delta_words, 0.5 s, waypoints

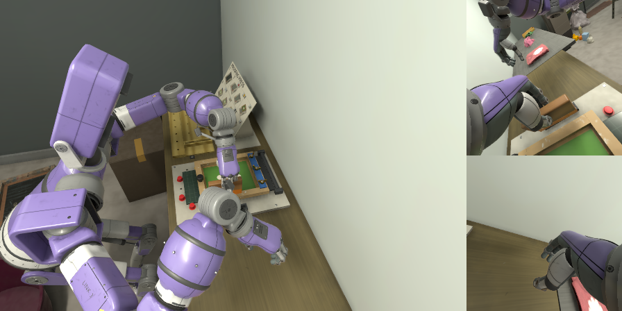R 76 629 283, 0 100 0, 98 0 -19, 46, tips 15 17 125, 21 77 126, 4 77 126, -13 77 122. L -27 670 532, 0 100 1, -23 -1 97, 14, tips 15 -29 124, 23 -58 126, 7 -59 125, -10 -43 55. Base. Camera 822, 0 71 71, 100 0 0

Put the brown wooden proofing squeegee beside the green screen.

R left 1 down 2 tipaway 0 open 1t500499500i500499500m500500500r500499500 L right 12 down 37 near 30 tipaway 0 close 14t504477493i498513495m499510495r500500500 B500500500
